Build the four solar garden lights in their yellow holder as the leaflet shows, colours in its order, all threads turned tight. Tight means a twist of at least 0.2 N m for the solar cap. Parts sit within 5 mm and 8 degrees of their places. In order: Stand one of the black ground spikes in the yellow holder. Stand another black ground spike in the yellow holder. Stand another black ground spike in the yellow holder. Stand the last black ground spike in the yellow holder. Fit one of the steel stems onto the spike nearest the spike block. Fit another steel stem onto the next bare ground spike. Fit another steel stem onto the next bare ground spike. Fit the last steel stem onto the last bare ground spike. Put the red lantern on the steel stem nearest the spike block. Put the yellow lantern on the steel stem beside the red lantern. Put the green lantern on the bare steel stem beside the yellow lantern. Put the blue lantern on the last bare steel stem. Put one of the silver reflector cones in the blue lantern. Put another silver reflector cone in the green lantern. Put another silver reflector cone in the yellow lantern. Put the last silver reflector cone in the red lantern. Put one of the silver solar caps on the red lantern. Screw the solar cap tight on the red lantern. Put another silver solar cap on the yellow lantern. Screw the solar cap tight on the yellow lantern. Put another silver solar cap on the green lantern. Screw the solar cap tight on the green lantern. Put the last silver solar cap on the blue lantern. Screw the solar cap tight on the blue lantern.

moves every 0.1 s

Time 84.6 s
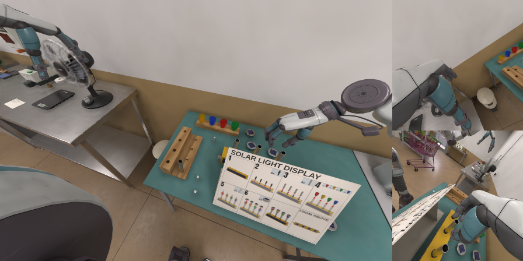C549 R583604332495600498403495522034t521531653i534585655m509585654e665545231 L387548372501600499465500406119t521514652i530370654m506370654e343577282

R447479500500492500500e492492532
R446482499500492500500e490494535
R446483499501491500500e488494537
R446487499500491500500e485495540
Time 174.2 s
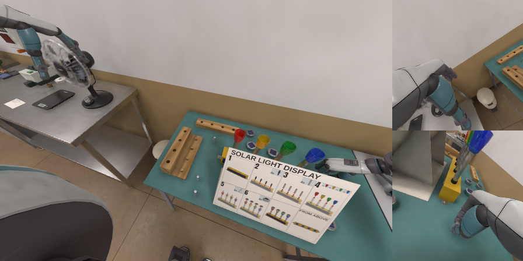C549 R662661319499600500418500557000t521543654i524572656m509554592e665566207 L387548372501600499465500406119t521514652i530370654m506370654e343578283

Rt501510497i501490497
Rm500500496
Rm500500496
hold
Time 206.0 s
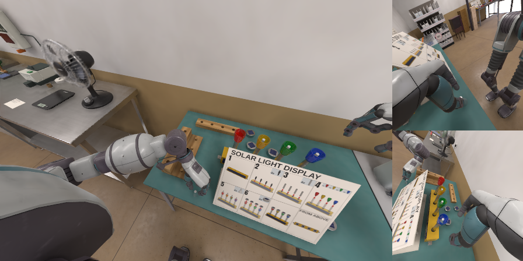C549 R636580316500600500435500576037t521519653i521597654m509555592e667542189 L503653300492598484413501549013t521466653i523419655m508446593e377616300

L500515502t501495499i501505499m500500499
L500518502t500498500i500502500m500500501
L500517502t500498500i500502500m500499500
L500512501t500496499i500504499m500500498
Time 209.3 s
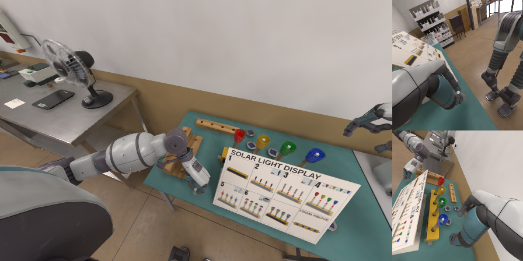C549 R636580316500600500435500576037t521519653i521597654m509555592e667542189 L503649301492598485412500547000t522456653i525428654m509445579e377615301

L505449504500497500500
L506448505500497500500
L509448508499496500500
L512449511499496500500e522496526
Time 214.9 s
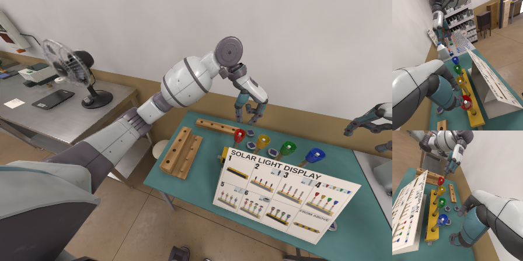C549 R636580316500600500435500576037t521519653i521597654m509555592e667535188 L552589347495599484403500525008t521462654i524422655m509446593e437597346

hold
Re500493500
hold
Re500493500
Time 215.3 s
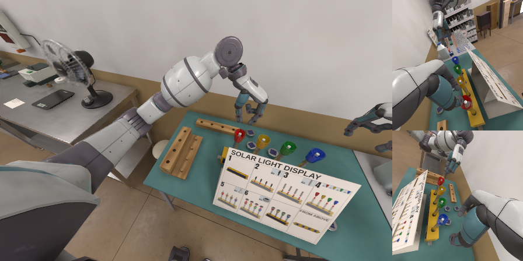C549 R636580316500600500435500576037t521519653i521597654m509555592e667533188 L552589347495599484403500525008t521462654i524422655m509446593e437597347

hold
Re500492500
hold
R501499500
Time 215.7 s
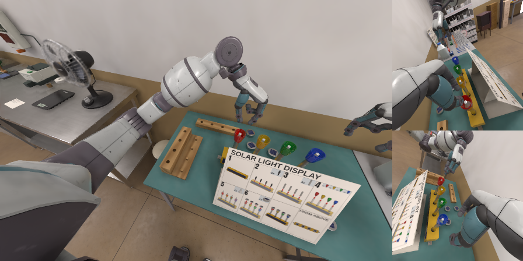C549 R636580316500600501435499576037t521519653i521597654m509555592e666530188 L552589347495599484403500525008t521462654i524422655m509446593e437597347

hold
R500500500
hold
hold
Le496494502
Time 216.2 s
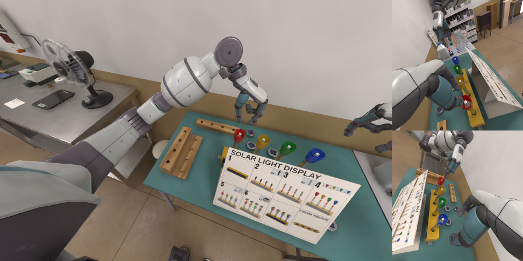C549 R636580316500600500435500576037t521519653i521597654m509555592e666530188 L552589347495599484403500525008t521462654i524422655m509446593e437597347

Le487482508
Le481472512
L500500500e480468512
Le481467511
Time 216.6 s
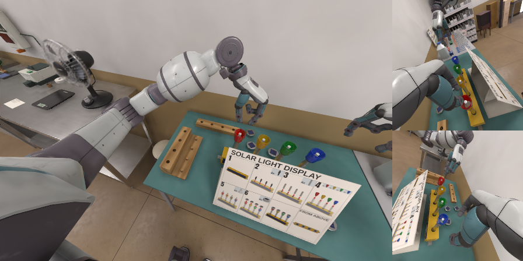C549 R636580316500600501435500576037t521519653i521597654m509555592e666530188 L552589347495599484403499525008t521462654i524422655m509446593e431586351

Le482467509
Le483467508
Le485466508
Le486467507
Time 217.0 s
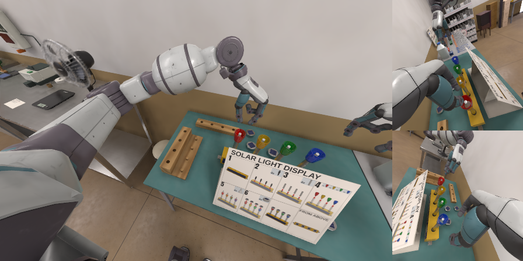C549 R636580316500600500435500576037t521519653i521597654m509555592e666530188 L552589347494599484403499525008t521462654i524422655m509446593e424572355

Le488467506
Le490466504
L500499500e491467503
Le492467503
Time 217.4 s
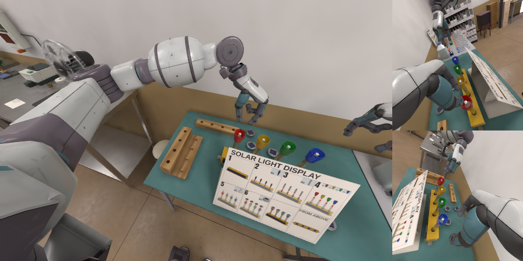C549 R636580317500600500435500576037t521519653i521597654m509555592e666530188 L552589347495599484403499525008t521462654i524422655m509446593e420558357

Le493468503
Le494468502
Le496467501
Le497467500
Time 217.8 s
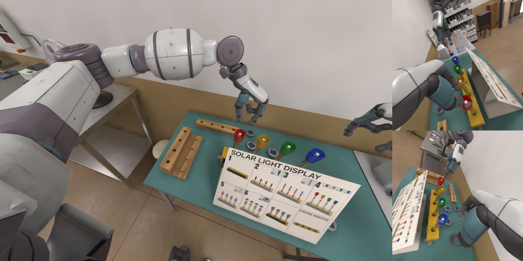C549 R636580316500600500435500576037t521519653i521597654m509555592e666530188 L552589347495599484403499525008t521462654i524422655m509446593e418543358

Le498476500
hold
hold
hold
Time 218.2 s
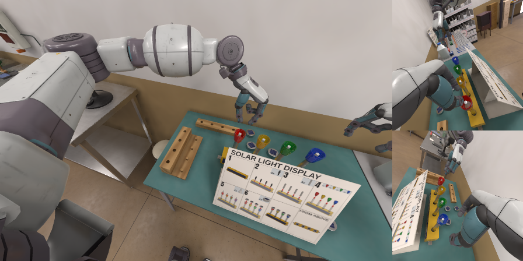C549 R636580316500600500435500576037t521519653i521597654m509555592e666530188 L552589347495599484403499525008t521462654i524422655m509446593e417537358

hold
L500500500
Rt500499500i500501500m500500501
Rt500493501i502509502m499501512
Rt500482502i505520502m498515539
Rt500473500i507523500m499541555
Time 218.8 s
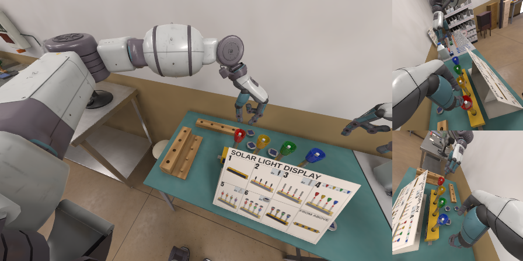C549 R636580316500600500435500576050t521511654i523608656m508556608e666530188 L552589347495599484403499525008t521462654i524422655m509446593e417537358

Rt501478498i509518498m501565546
Rt500485497i508513498m502558523
Rm502536505
Ri502505499m501516500
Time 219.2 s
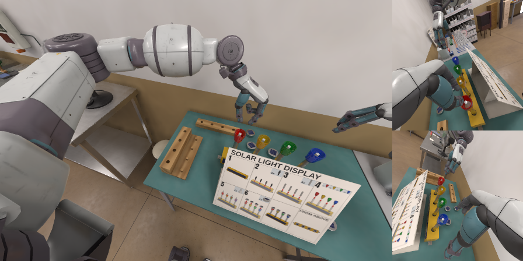C549 R636580316500600500435500576118t521488652i533628654m509623655e666530188 L552589347495599484403499525008t521462654i524422655m509446593e417537358

hold
R499502502t500506501i500496501m500497500 L500502502497500500500t500501500
R494510512t500510501i500491501m500492500 L501509508488499502500t500504500i499496500
R488520523t500512501i500489501m500489500e502491524 L502517516480498504500t500508499i499493499e514522503
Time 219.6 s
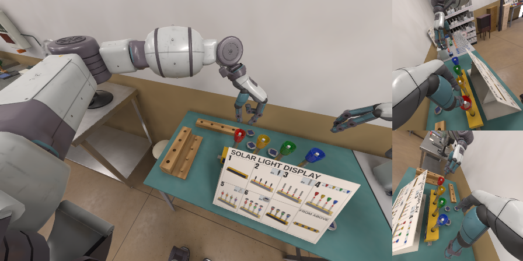C548 R635582319500600501435499576112t521492653i534625655m509625655e667530190 L552590349494597476403500525009t521463654i524421655m509446593e418540359

R484528534500501500500t500511500i500490500m500489500e502489533 L503521520475498505500t500510499i498490499e519527504
R481532539t500511500i500490500m500489500 L502521521474497506500t500511500i498489500e521529503
R480535538500501500500t500511500i500490500m500489500 L502523519474497506500t500511500i498489500e523532502
R480532537t500506500i500490500m500490500 L502521517475498505500t500509500i499491500e524531500
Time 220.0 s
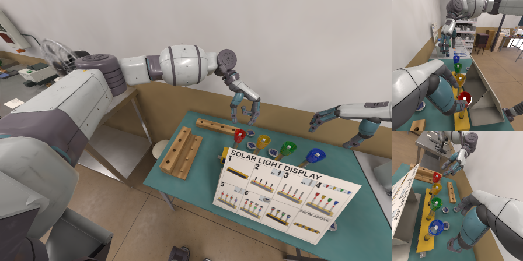C549 R627595333500600499436500577085t521506653i533611655m509611655e667525206 L553598354488581442402501521028t521475653i522408655m509446593e427552359

R479533537501502500500t500505500i500496500m500495500 L502522515475498505500t500506500e526531499
R479534538t500503500i500496500m500497500 L502521515475498505500e527533498
R479535538i500500499 L501521515476498505500e526541494
R480535539501501499500t500506500i500498500m500497499 L501520513479498505500e524543491
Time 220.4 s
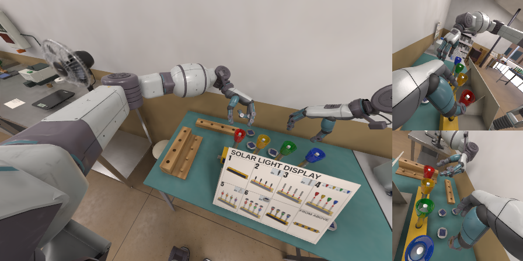C549 R619609350499600499437500578074t522511653i533605655m509605655e665525227 L554606360486553417402501517036t521481653i521403655m509446593e438567358

R480534539501502499500t500501500m500499500 L500512507488499503500e515526493
R480534537 Le505508498
R480534536t500498500
R480535536501501500500
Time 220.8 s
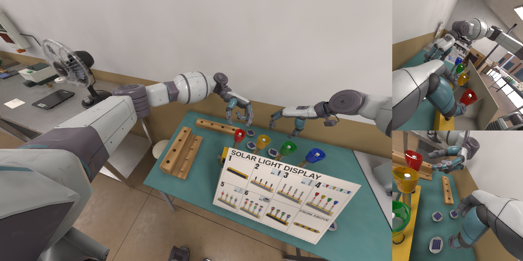C549 R610624366500600499438501579071t521513653i533604655m509604655e660529248 L554608362485544411401500517037t521481653i521403655m509446593e442574356

R480536537501502500500 L501500500
R480537538e480518542
R480537537502501500500e478520541
R481536536502502500500
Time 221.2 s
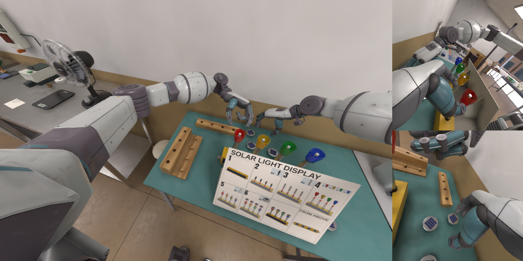C549 R602640382500600499440501580072t521512653i533604655m509604655e651538266 L554608362485544411401500517037t521481653i521403655m509446593e442574356

R483536533
R485534528501501499500
R489529521501501499500e482519523
R493522514e488514515
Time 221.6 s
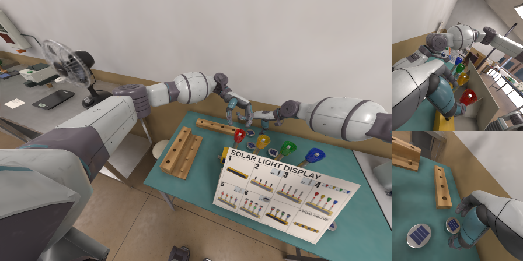C549 R595654394500600499441501581072t521512653i533604655m509604655e642549279 L554608362485544411401500517037t521481653i521403655m509446593e442574356

R497512506e494508507
R499503502
hold
hold
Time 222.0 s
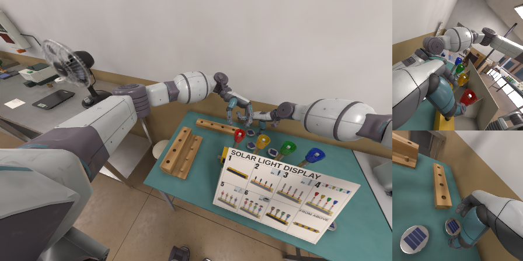C549 R595657396500600500441500581072t521512653i533604655m509604655e640551281 L554608362485544411401500517037t521481653i521403655m509446593e442574357

hold
hold
L500500501
R501500501 L500500501
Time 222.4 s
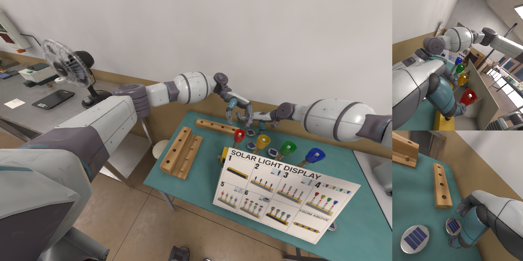C549 R595657396500600500441500581072t521512653i533604655m509604655e640551281 L554608362485544411401500517037t521481653i521403655m509446593e442574356

R501499501
hold
hold
R500502500
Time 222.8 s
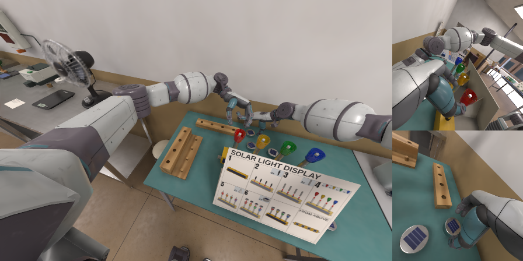C549 R595657396500600500441500581072t521512653i533604655m509604655e640551281 L554608362485544411401500517037t521481653i521403655m509446593e442574357

R500508502t500503500i500497500m500497500
R500515504i500499500m500498500
R500519504t500501500
R501518502
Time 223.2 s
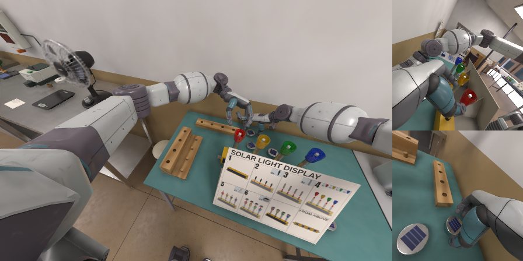C549 R595662397500600500441500581068t522514653i533603655m509602655e638556282 L554608362485544411401500517037t521481653i521403655m509446593e442574357

R500511500t500504500i500498500m500498500
Rt500501500i500499500m500499500
Rt500502500m500499500
Rt500499500i500499500
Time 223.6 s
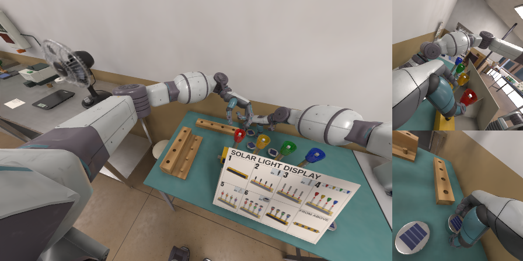C549 R595665397500600500441500581065t522516653i533602655m509601655e638558282 L554608362485544411401500517037t521481653i521403655m509446593e442574357

hold
hold
R500501500
hold
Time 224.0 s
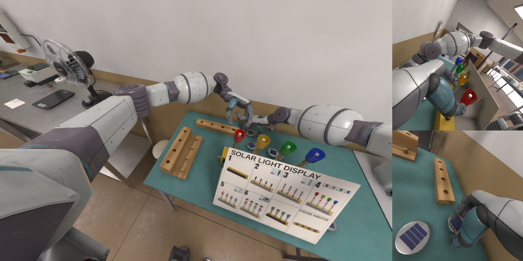C549 R595665397500600500441500581066t522515653i533601655m509601655e638558282 L554608362485544411401500517037t521481653i521403655m509446593e442574356

hold
hold
Rt500503500i500497500m500496500
Rt500507500i500493500m500493500
Rt500510500i500490500m500490500
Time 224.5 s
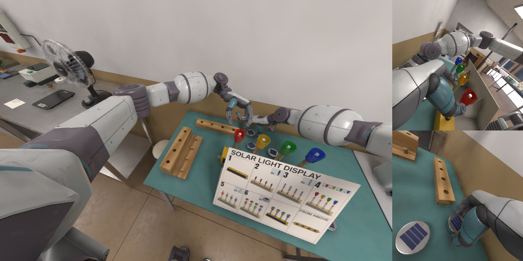C549 R595665397500600500441500581057t522519653i533597655m509596655e638558282 L554608362485544411401500517037t521481653i521403655m509446593e442574357

Rt500511500i500489500m500489500
Rt500498500i500499500m500494500
Rt500503499i500497499m500498499
Rt501515497i499493498m500495497
Rt502526495i499488498m500491497
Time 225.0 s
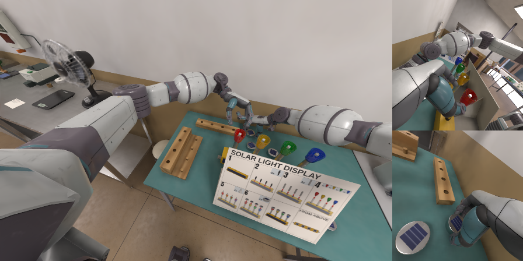C549 R595665397500600500441500581051t521521653i534593655m509591654e638558282 L554608362485544411401500517037t521481653i521403655m509446593e442574357

R500489500500499500500t502527495i499487498m500489497e502492500 L500502495
R500470500500496500500t502527495i499486498m499488497e506483497 L499506486
R499454499500492500500i498485498e509478494 L497509480t500499500i500501500
R498449497500490500500i498485497e509480493 L497510478
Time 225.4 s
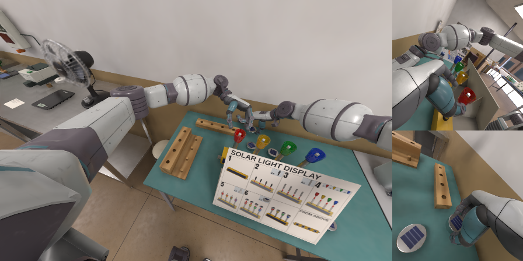C549 R594654397501600500437500577049t521523653i534593655m508591654e640552281 L553610357485544412401500517036t521481653i521403655m509446593e439575356

R498448496499489501500e507481493 L497510479
R497447497499488501500e506480494 L497510479
R496448495499488500500e505480495 L497508484t500497500i500504500
R493450492499488500500e505481495 Lt500493500i501507500
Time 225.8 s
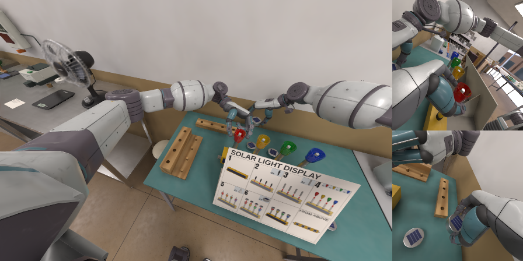C549 R593633395500600500425500566049t521522653i534593655m508590654e643543278 L552615349485544411401500517035t521480653i521404655m509446593e434578354

R491446492499488501500e504479495 L500499499t500490500i501510500
R490449489499489501500e503480495 Lt500489500i501511500
R488452485499489500500e504480493 Lt500490500i501511500
R486452483499488500500e503479494 Lt501498499i501505499
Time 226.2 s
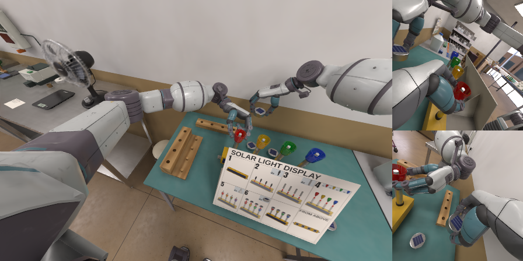C549 R589611390500600501415500552049t521522653i534593655m508590654e645534275 L552615349485544411401500517023t521472654i522412656m509446593e434578354

R481456479499488501500e503482494 Lt501488497i502514496m500500497
R478458477499488501500e503482493 Lt502478494i503523493m500501496
R476463473499488500500e504483492 Lt502475493i503523493
R472470468499488500500e504486492 Lt502473493i504525493m500500496
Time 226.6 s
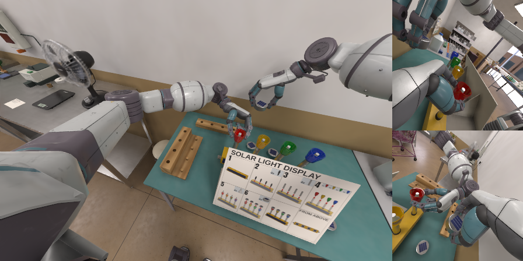C549 R580593380500600501407500536049t521522653i534593655m508590654e647526271 L552615348485544411401500517021t521472653i522415654m509446589e434578354

R469478465499488500500e504490492 Lm500500496
R467483463499488501500e504491491 Lm500500496
R466494461499488501500t504526494e503497494 Lt503474493m500500496
R466502461499488501500e503499495
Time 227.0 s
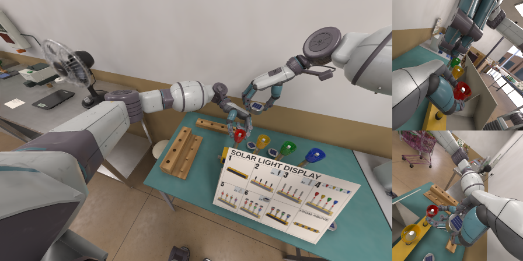C549 R566586365500600501402500519049t521522653i534593655m508590654e649522268 L552615348485544411401500517021t521472653i522415655m509446584e434579354

R467510464499489500500 Lm500500496
R469517469499490500500
R475520476499491501500 Lm500499497
R484522484499492501500e498511506
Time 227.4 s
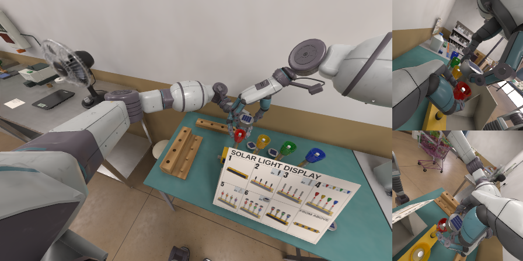C549 R553592351500600501400500504049t522523653i534593655m508590654e649525268 L552615348485544411401500517021t521471653i522414655m509446580e434578354

R492520491499495501500e498508505
R496513496 Lm500499499
R499506498500499500500
R500503499
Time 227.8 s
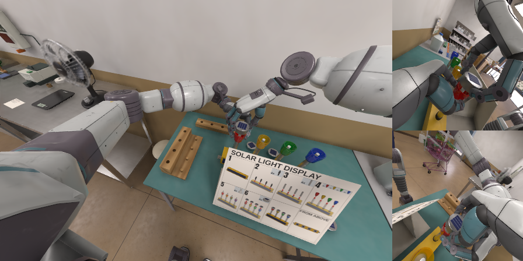C549 R551598348500600500400500499049t522523653i534593655m508590654e649527269 L552615348485544411401500517022t521471653i522414655m509444579e434578354

hold
hold
hold
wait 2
L500500499
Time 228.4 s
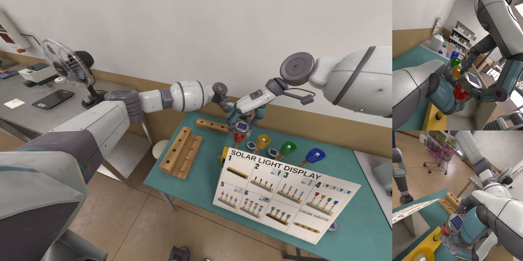C549 R551598348500600500400500499049t522523653i534593655m508590654e649527269 L552615348485544411401500517022t521471653i522414655m509444579e434578354

Rt502526495m501489497
hold
hold
R501506498499500501500
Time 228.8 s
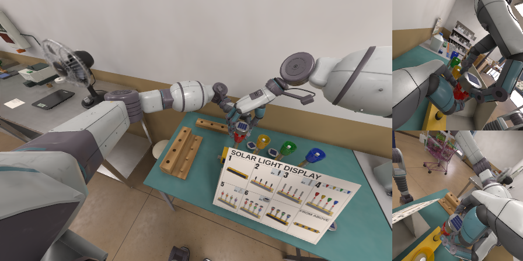C549 R551598348500600500400500499049t522522653i534593655m509590654e649527269 L552615348485544411401500517022t521471653i522414655m509444579e434578354

R502512497
R502511498
R501506500
R500505500
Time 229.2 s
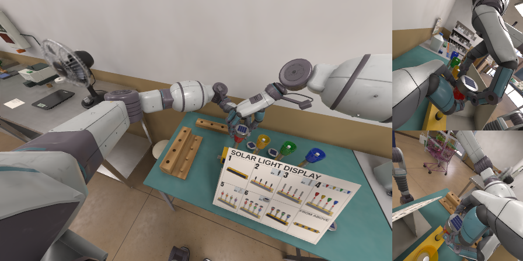C549 R552603348499600499400499499049t522522653i534593655m509590654e649530269 L552615348485544411401500517022t521471653i522414655m509444579e434578354

R499507500
R499505500
hold
hold
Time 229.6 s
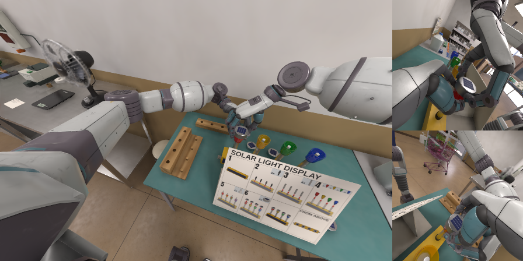C549 R551604348499600499400499499049t522522653i534593655m509590654e649531269 L552615348485544411401500517022t521472653i522415655m509444579e434578354

R500500499500500501500
L500500500
R500500500500509500500e503495494
R500501500500524500500e508485484
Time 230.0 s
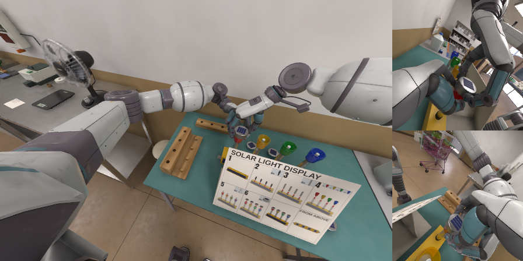C549 R551604348500600499400500509049t521522653i534593655m509590654e650530268 L552615348485544411401500517022t521472653i522415655m509444579e434579354

R500500499500534500500
R501500498501534501500e508475479
R501500498501530501500
R500500499501527501500
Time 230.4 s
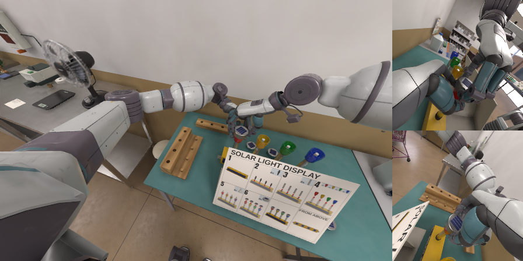C548 R552605348499600499416500554049t521522653i534593655m509590654e652520261 L552615349485544411401500517022t521472653i522415655m509444579e434579355

R499502499500525500500
R499501499500525500500e500486495
R499501499501525500500e504507495
R500501499501526500500
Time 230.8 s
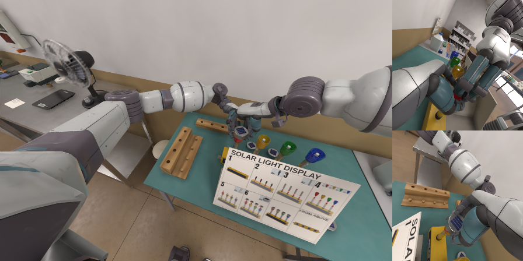C549 R552605347499600500441500581049t520522653i534592655m509590654e653515258 L552615348485544411401500517022t521472653i523415655m509444579e434579354

R500501499501527500500
R499501500501528500500t505527494i497485497
R499501500500532500500 Lt505473493
R498501500500537500500e491509520
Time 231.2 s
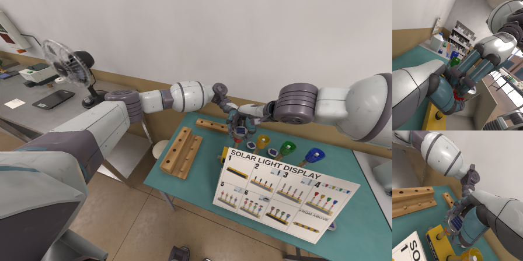C549 R552605347498600500482500598049t520522653i534593655m509590654e653520260 L552615348485544411401500517022t521472653i523415655m509444579e434579354

R498501500501541499500
R498501500500546499500e475502541
R497501500500551499500
R497501500500554498500e459503555
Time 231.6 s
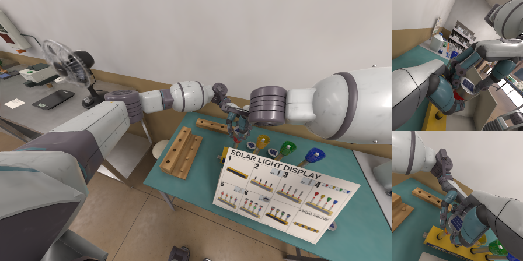C549 R552605347498600502550500587049t520522653i533593655m509590654e644522275 L552615348485544411401500517022t521472653i523415655m509444579e434579354

R497501501500555498500t506527494e455505554
R496501501499555498500e452495550
R497501500498550498500t504519497i499490498m500492498e450476542
R497501501499531497500t501506500i500497500m500498500e465475526
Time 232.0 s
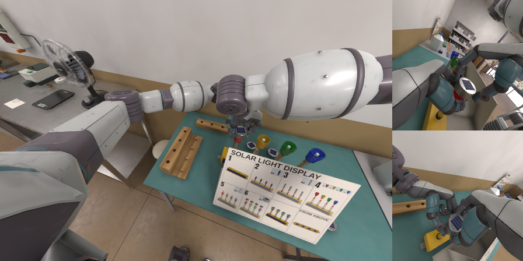C549 R551605347500600502595500530049t521522653i534593655m509591654e626519294 L552615349485544411401500517022t521473653i523416655m509444579e434579354

Rt499500500i499500500m500500501
R500501500t500499500i500501500m500501500
Rt501499500
Rt501499500i500501500m500500499
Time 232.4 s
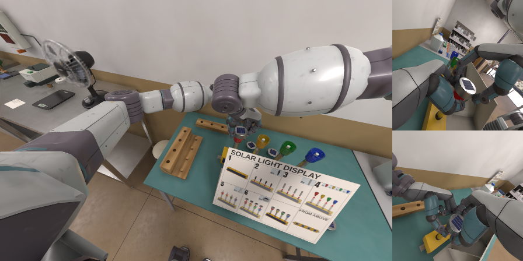C548 R551605347501600502596498527053t520520653i534595655m508593655e622516297 L552615349485544411401500517022t522472653i523416655m509444579e434579354

R499500501t501497500i500503500m500502500
Rt501493500i500507500m501507500
Rt501493500i500508500m501511500
Ri500504500
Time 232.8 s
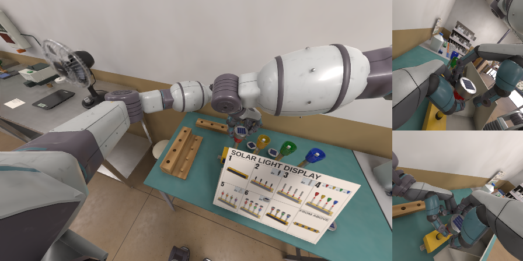C549 R551605347502600501596498527067t521514653i534601655m509602655e622516297 L552615348485544411401500517022t522472653i523415655m509444579e434579354

Rt501499500i500502500m500503500
Ri500502500m500499500
hold
Ri500503500
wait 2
